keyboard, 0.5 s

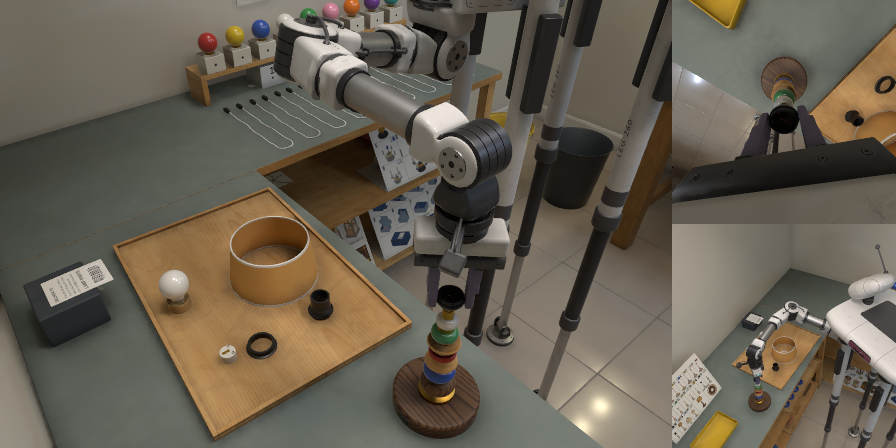R 143 521 503, 0 100 -1, -100 0 9, 38. Base. Camera 762, -2 61 79, 100 3 0

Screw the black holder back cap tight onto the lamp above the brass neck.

> e31 x10
